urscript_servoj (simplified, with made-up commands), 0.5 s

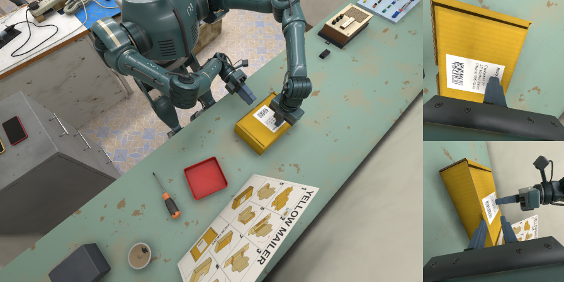R joints 92 -11 -115 107 21 -107 34, 437 96 904, 96 1 -28, 28 -1 96, 31. L joints 105 15 -117 64 -67 75 -48, 579 107 888, 2 -1 -100, 100 0 2, 0. Torso joints 315. Base. Camera 693 -333 1576, -31 25 -92, 66 75 -2
right: servoj([1.6006, -0.1886, -2.0136, 1.8708, 0.3719, -1.8728, 0.5955])
right: rq_move(184)
left: servoj([1.8311, 0.2654, -2.0487, 1.1179, -1.1659, 1.3102, -0.8312])
left: rq_move(255)
set_torso([0.315])
set_base([0.000, 0.000, 0.0000])

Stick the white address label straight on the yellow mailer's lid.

right: servoj([1.7152, 0.2217, -1.9425, 2.2305, 0.5048, -1.7530, 0.5285])
right: rq_move(113)
left: servoj([1.8879, 0.3465, -2.0628, 1.3450, -1.1926, 1.2649, -0.7030])
set_base([0.000, 0.000, -0.0001])
